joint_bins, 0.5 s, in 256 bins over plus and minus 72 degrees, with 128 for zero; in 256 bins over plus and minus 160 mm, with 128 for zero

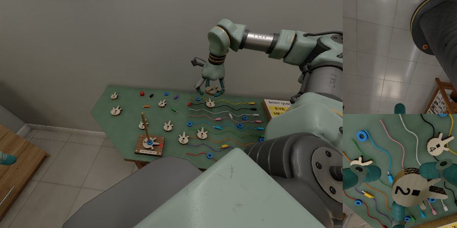R joints 110 79 -110 110 -121 108 -84, 393 -457 176, -1 -1 -100, -18 -98 1, 54, tips 0 -33 139, 32 16 140, -33 16 140. L joints 124 54 -94 126 -101 120 -58, 347 239 340, 0 0 -100, 0 -100 0, 142, tips 0 82 147, 71 -41 147, -71 -41 147. Torso joints 330. Base. Head -34 50. Camera 88 -44 599, 53 -36 -77, -56 -83 0

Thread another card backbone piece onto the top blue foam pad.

130 105 138 140 138 133 187 70 128 128 128 128 128 128 128 128 128 129 128 128 128 128 129 128 255 128 128 128 128 128 128 128 128 128 126 128 128 128 128 128
